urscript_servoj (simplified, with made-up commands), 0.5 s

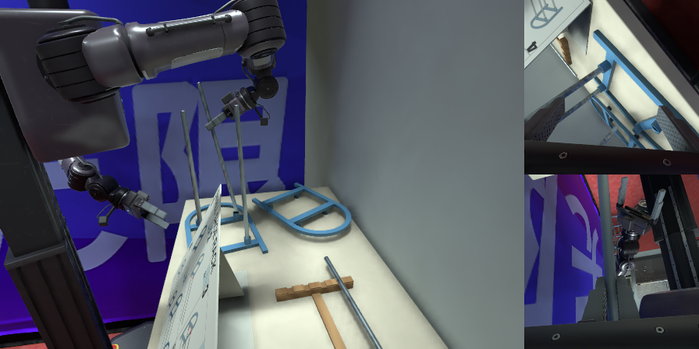R joints 100 17 -109 81 -66 69 16, 380 35 363, -73 42 -54, -53 -85 6, 11. L joints -40 46 -55 119 25 2 55, 184 26 100, 62 -61 -48, 13 69 -71, 110. Torso joints 805. Base. Camera 47 -797 579, 48 78 -40, 84 -54 -5
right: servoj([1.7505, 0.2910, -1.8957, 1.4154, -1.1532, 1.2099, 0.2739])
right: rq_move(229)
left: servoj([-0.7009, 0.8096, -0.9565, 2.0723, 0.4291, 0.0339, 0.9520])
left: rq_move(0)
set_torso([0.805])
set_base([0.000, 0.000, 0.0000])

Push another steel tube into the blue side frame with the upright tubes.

right: servoj([1.7229, 0.1399, -1.9343, 1.4429, -1.1137, 1.3641, 0.1550])
right: rq_move(254)
left: servoj([-0.7002, 0.8097, -0.9563, 2.0733, 0.4286, 0.0321, 0.9520])
